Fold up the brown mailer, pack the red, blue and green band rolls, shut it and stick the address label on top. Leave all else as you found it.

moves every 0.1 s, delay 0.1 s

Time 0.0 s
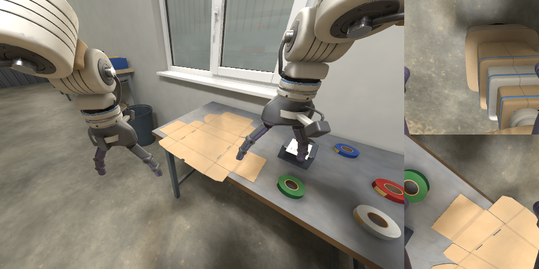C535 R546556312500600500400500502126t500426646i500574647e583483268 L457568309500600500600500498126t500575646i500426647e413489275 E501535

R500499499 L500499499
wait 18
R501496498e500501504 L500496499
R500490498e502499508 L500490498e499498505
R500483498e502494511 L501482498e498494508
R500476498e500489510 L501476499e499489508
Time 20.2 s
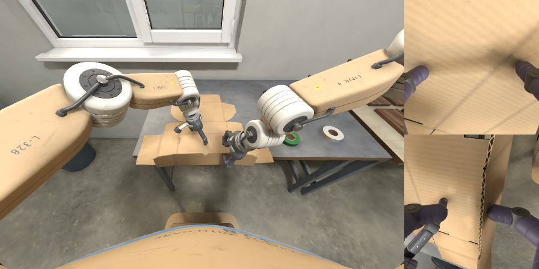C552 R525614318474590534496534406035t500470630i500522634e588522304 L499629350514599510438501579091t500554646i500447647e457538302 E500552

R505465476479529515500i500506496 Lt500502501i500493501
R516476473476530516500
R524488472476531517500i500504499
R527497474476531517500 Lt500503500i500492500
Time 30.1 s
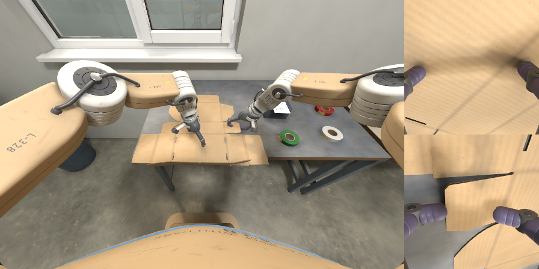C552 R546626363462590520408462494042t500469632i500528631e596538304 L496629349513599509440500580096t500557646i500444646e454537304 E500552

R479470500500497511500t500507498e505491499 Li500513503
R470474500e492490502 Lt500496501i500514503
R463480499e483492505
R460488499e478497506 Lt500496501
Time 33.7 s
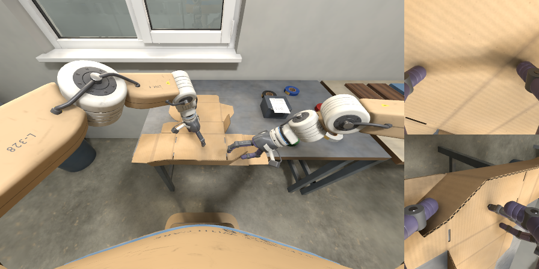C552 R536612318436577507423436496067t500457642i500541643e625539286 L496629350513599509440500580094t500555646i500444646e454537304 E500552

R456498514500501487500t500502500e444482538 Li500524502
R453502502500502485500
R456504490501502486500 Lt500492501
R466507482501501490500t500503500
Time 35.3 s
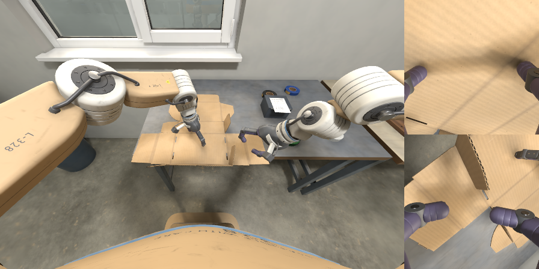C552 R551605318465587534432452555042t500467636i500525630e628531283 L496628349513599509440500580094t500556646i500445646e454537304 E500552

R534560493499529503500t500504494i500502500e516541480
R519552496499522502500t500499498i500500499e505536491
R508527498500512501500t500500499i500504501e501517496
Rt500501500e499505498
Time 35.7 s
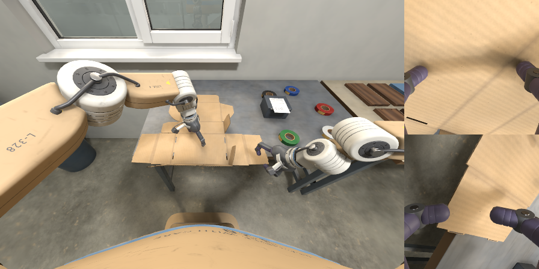C552 R564626316475587543457451576039t500470630i500526630e632543278 L496629349513599509440500580093t500555646i500446646e454537304 E500552

Lt500493500
R499499500
hold
Li500524502
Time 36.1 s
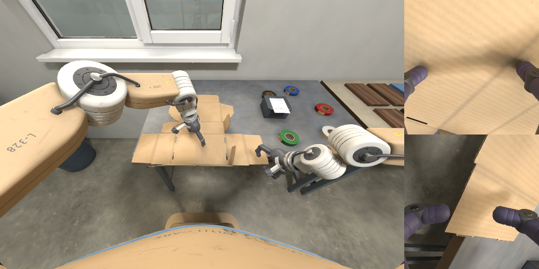C552 R564627316475587544458450576039t500472630i500528630e632544278 L496629349513599509440501580093t500555646i500446646e454537304 E500552

R498507501
R498521502500500499500
R498526507
R498516513 Lt500494501
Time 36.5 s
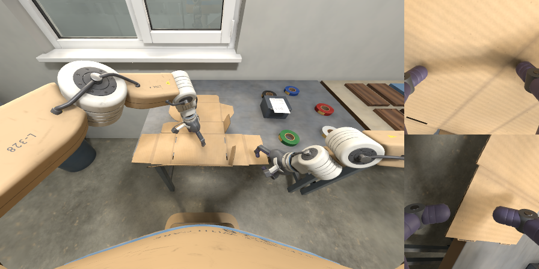C552 R564631317476587543458450576039t500472630i500528630e631547278 L496629349513599509440501580093t500555646i500445646e454538304 E500552

R498503518
R498498519
R498489515501499500500
R499475507501497500500
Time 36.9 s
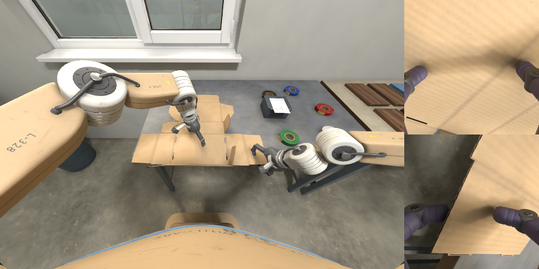C552 R563635323476587543458450576039t500472630i500528630e629549280 L496629349513599509440501580093t500555646i500445647e454537304 E500552

R496463502500492500500e506476499 Lt500495501
R491456501500484500500e503470499
R483453501499477500500e501471501
R476452500499472500500
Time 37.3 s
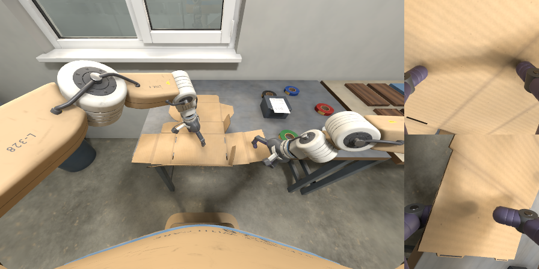C552 R562622325471586541449450570040t500471630i500528630e630541280 L496629349513599509440501580093t500555646i500445647e454537304 E500552

R469454500500470500500
R462458500500470500500 Lt500495501
R456466501499472499500
R453473500499473500500t500502499
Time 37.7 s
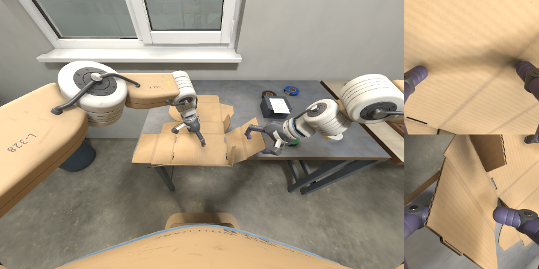C552 R550605325457586526426450544040t500471630i500528630e627531284 L496629349513599509440501580093t500555646i500446647e454538304 E500552

R456481499500477500500e469485523 Li500523501
R461487499500481500500
R473478501500487500500 Lt500496500
R490457504
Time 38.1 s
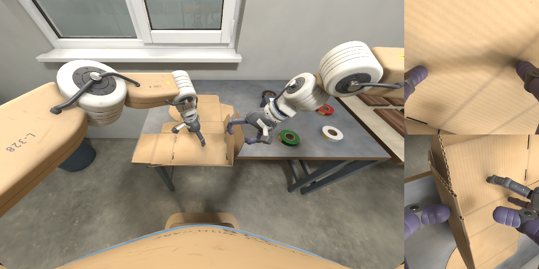C552 R531595324452587509414451515039t500472630i500528630e612523295 L496629349513599509440500580093t500555646i500446647e454537304 E500552

R500453503
R502472501
hold
Rt500499500
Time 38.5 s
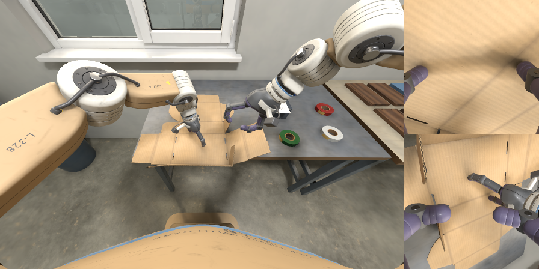C552 R530581326451587508414450513039t500473630i500528630e612517294 L496629349513599509440501580093t500555646i500446646e454537304 E500552

hold
Li500522502
Lt500496501
R500500500
hold
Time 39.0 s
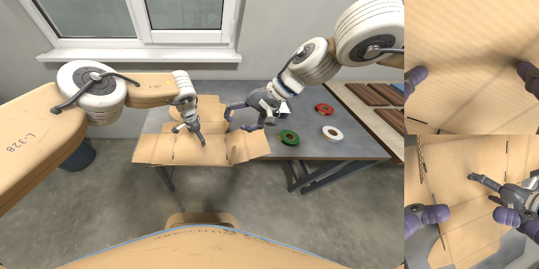C552 R530581326451587508414450513039t500472630i500528630e612517293 L496629349513599509440501580093t500555646i500446647e454537304 E500552

Li500522502
hold
hold
R487488507503491496500t500494505i500512511 L498498499t500499501i500519502
R475480516507482492500t500486513i500519515 L498481500502498501500t500492500i500517501
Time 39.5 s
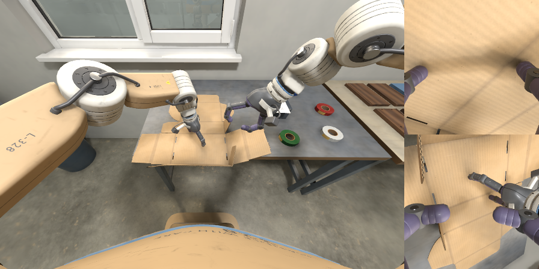C552 R529580327452588507413452509044t500470631i500531633e609515294 L496628349512599509440501580087t500554647i500450648e454537304 E500552

R468491524508477489500t500475515i500524513 L496458504500494497500t500489497i500511495
R469511527509477489500e439487517 L494440502497489493500i500500494
R473524529509478489500 L488445487495487491500t500496497i500496497
R475529531509478489500 L482456469494486490500t500493501i500511496
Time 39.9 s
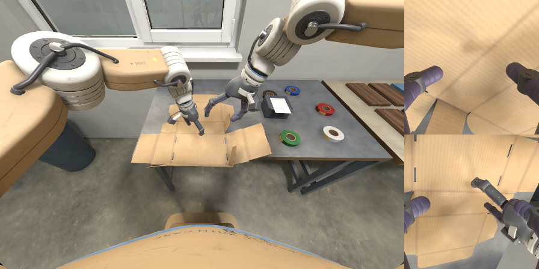C552 R518583337465593503409466475091t500446646i500554646e585509300 L494609348519598508430508571066t500543644i500461643e443524304 E500552

R476532531509478490500 L477473455493487489500t500499499i500498500
R478535530509477490500t500499500 L474484447493487488500i500497500e428499493
R483542524510477489500 L474491444493487488500t500502498e431508488
R490549515510478489500 L475492444492487489500e437512484
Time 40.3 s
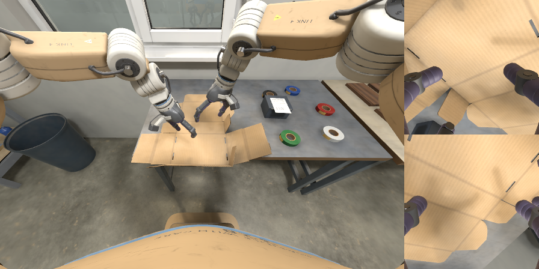C552 R509597349478597504419484443093t500445646i500554646e560516302 L485601328533594505421525555064t500542643i500460643e414522301 E500552

R498557505510478490500 L476492444492487489500e442512478
R504561497509479491500e485541504 L475493444492487489500
R506554494506486494500e493540503 L474496444492487489500
R504540496e494536501 L475500447492487489500
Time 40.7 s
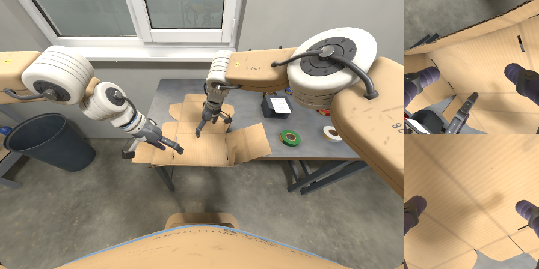C552 R509618351487599510436499423093t500444646i500554646e552527302 L476598309545589505417540539065t500542642i500460643e396526294 E500552

R502530498 L478520460492487489500
R502521499 L483538476492487489500
R502514499 L489552494492487489500
R502509498 L493552508493488490500
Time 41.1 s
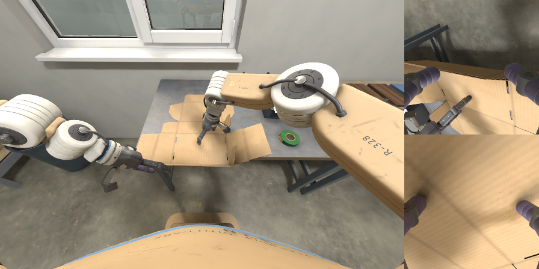C552 R510629351487599510437500422094t500445646i500555646e551538303 L468609296558581506419556519065t500542642i500460643e378537279 E500552

L492530522496492494500
Ri500499502 L492502533
L497484539500499500500
R501509497 L505481540
